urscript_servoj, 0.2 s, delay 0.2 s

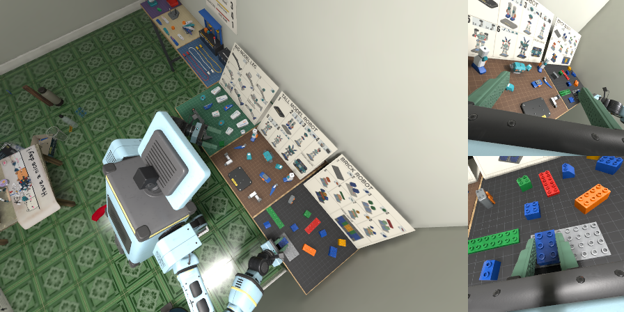R joints 91 106 -84 125 -148 24 63, 462 -515 43, 80 -3 -60, -4 -100 0, 30. L joints 72 25 -18 140 -128 78 42, 480 80 252, 63 -73 -25, -61 -67 43, 110. Torso joints 330. Base. Camera 313 -361 1223, 18 30 -94, 81 -58 -4
servoj([1.5949, 1.8510, -1.4591, 2.1823, -2.5793, 0.4175, 1.0971]) # right
rq_move(185) # right
servoj([1.2509, 0.4394, -0.3112, 2.4442, -2.2307, 1.3648, 0.7328]) # left
rq_move(0) # left
set_torso([0.330])
set_base([0.000, 0.000, 0.0000])

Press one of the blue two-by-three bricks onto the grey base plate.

servoj([1.6147, 1.8248, -1.5175, 2.1630, -2.6559, 0.4134, 1.1500]) # right
rq_move(207) # right
servoj([1.2518, 0.4385, -0.3127, 2.4430, -2.2318, 1.3649, 0.7327]) # left
